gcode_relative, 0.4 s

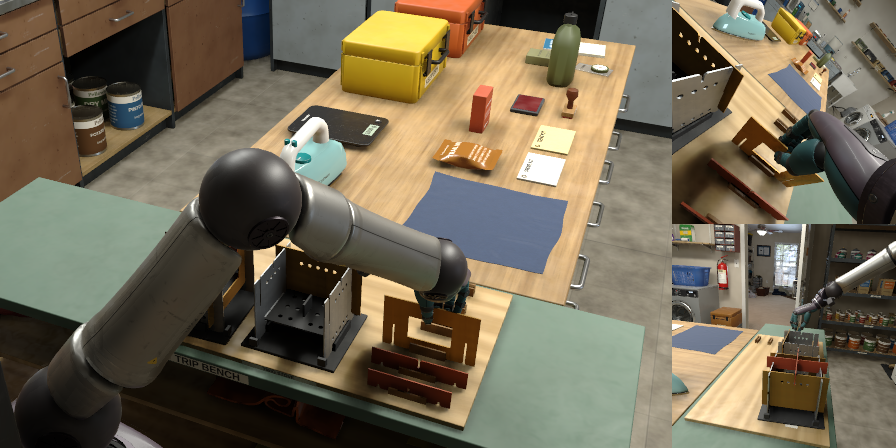R 576 -231 94, 15 3 -99, 95 29 15, 0, tips 16 40 124, 23 53 126, 4 52 124, -12 49 122, -27 50 109. Base. Camera -379 -576 886, 75 40 -53, 49 -87 2

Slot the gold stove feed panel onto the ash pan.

G91 G1 X-0.9 Y-0.2 Z24.9
M100 (index) 0.1 -1.2 -1.1
